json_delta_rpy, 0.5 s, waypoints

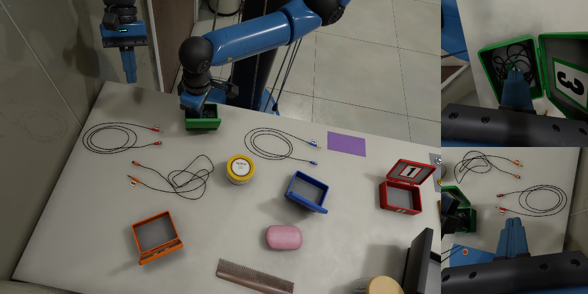R 415 -218 145, 50 26 -83, 51 -86 3, 0. L 379 -62 24, 0 2 -100, 100 -3 0, 0. Base. Camera 805 103 714, -46 -9 -89, -34 94 8

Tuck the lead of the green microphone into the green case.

{"right": {"grip": 0.05}, "left": {"position": {"x": 0.2, "y": 0.0, "z": 3.6}, "rotation": {"roll": -0.1, "pitch": 0.0, "yaw": -0.1}, "grip": 0.12}, "base": {"forward": -0.1, "left": 0.1, "turn_left": 0.0}}
